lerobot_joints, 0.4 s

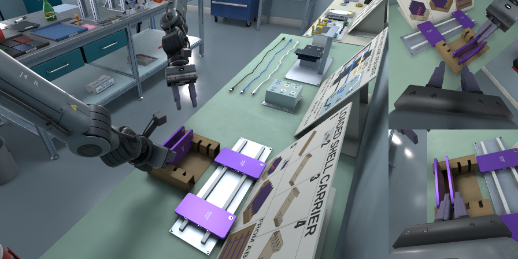R joints 53 30 -121 73 -3 17 -138, 370 -70 71, -1 71 -71, 100 1 -1, 12. L joints 6 48 -75 102 14 -18 -148, 316 105 121, 54 -52 -67, -70 -72 0, 40. Torso joints 694. Base. Camera 732 -474 586, -44 65 -62, 84 54 -3
{"right_j1.pos": 52.7, "right_j2.pos": 30.4, "right_j3.pos": -121.3, "right_j4.pos": 73.2, "right_j5.pos": -3.3, "right_j6.pos": 16.6, "right_j7.pos": -137.6, "right_grip.pos": 13, "left_j1.pos": 5.7, "left_j2.pos": 47.7, "left_j3.pos": -75.0, "left_j4.pos": 102.4, "left_j5.pos": 13.5, "left_j6.pos": -17.6, "left_j7.pos": -147.7, "left_grip.pos": 42, "t1.pos": 694.0, "forward.pos": 0.0, "left.pos": 0.0, "turn_left.pos": 0.0}

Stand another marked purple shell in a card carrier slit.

{"right_j1.pos": 57.2, "right_j2.pos": 34.8, "right_j3.pos": -121.0, "right_j4.pos": 83.0, "right_j5.pos": -5.8, "right_j6.pos": 11.9, "right_j7.pos": -136.3, "right_grip.pos": 25, "left_j1.pos": 7.8, "left_j2.pos": 50.8, "left_j3.pos": -74.9, "left_j4.pos": 104.9, "left_j5.pos": 8.5, "left_j6.pos": -17.5, "left_j7.pos": -146.8, "left_grip.pos": 42, "t1.pos": 693.8, "forward.pos": -0.1, "left.pos": 0.0, "turn_left.pos": 0.0}
